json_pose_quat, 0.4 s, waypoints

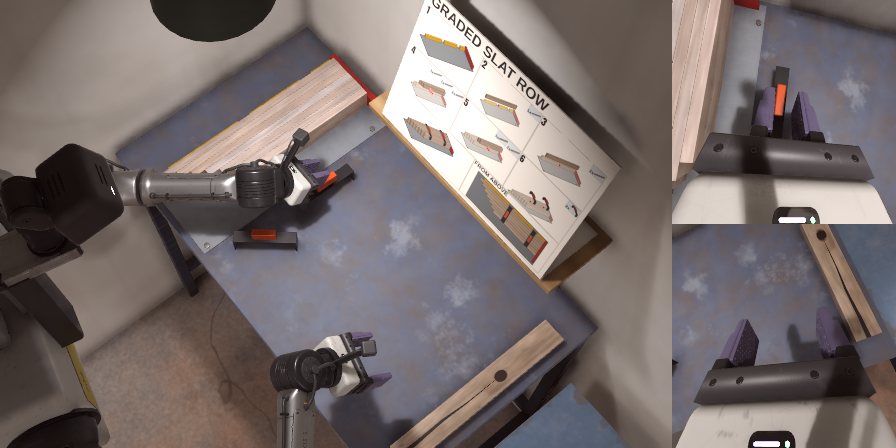R 530 -156 146, 78 -4 -62, -5 -100 1, 72. L 614 248 118, 77 15 -61, 19 -98 0, 23. Camera 294 -597 1800, 16 39 -91, 89 -45 -3
{"right": {"position": [0.530, -0.156, 0.146], "rotation": [0.013, 0.899, -0.020, 0.437], "gripper": 0.072}, "left": {"position": [0.614, 0.248, 0.118], "rotation": [0.043, -0.894, -0.088, -0.437], "gripper": 0.023}}

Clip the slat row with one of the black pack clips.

{"left": {"position": [0.639, 0.253, 0.070], "rotation": [0.043, -0.894, -0.089, -0.436], "gripper": 0.040}}
